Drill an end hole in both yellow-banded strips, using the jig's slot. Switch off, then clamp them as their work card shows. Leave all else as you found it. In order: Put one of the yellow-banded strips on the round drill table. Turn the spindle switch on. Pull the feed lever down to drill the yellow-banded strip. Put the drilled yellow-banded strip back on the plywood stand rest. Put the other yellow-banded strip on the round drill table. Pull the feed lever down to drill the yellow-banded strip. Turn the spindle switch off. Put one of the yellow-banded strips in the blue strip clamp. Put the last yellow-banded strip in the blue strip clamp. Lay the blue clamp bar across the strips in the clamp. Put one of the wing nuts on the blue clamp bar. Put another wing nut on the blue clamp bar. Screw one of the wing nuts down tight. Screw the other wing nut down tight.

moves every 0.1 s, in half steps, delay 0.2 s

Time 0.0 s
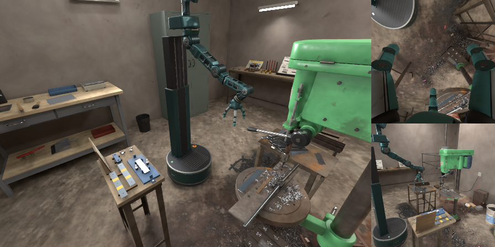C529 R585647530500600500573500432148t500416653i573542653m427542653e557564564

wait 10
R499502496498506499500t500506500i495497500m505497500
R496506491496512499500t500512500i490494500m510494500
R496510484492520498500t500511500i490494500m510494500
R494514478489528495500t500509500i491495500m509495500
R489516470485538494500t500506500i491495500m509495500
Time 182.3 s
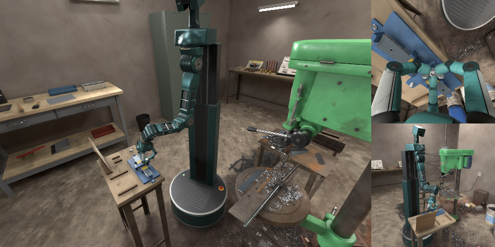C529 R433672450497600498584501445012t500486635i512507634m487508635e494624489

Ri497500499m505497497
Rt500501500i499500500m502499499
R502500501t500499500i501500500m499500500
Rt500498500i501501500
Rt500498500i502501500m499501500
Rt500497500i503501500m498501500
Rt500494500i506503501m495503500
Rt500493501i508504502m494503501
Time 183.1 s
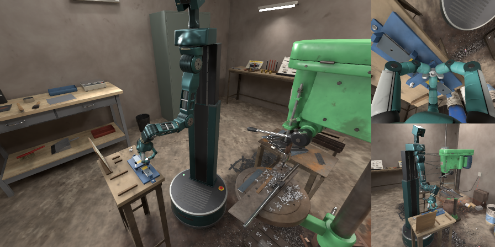C529 R433672450497600498584501445018t500483635i514508634m484509636e494624489

Ri506503502m496502501
Rt500497501
hold
hold
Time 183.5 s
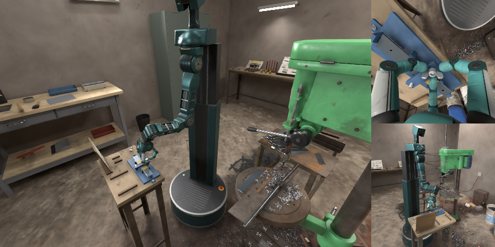C529 R433673450497600498584501445030t500477636i520512636m480512636e494624489

hold
R500484500
R496466501500502500500
R483450510500508500500
R465444524500516500500
R439462544501528498500
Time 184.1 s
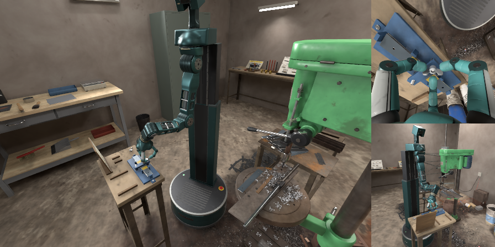C529 R432668450497600498583501444030t500477636i520512636m480512636e493623488

R419490563502536499500
R411512576502540499500
R414522581502540499500
R420526584503538497500
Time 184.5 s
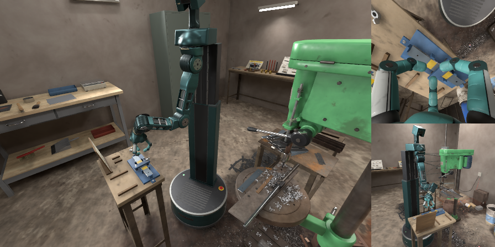C529 R419662461498600499569501428030t500477636i520512636m480512636e483621486

R425528586502536499500
R435526580500532500500
R446522568500526500500
R461516552500518500500
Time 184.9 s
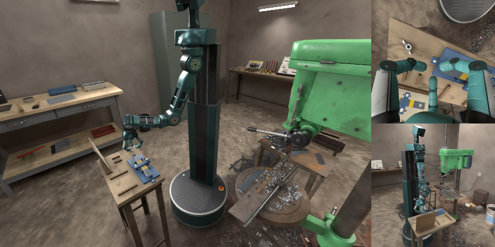C529 R402668479500600500546500411030t500477636i520512636m480512636e470616488

R477510533502512501500
R490506514
hold
R500500500500500500500
